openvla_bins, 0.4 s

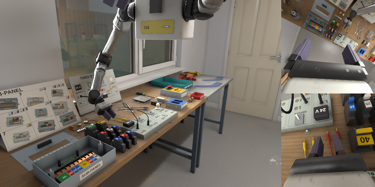R -178 139 1160, 68 68 -29, -58 25 -78, 32. L -93 -333 710, -42 81 40, 32 -28 90, 94. Base. Camera 1336, 0 -96 -29

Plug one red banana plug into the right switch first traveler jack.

133 135 127 128 126 128 62 128 128 128 128 128 128 255 128 128 128
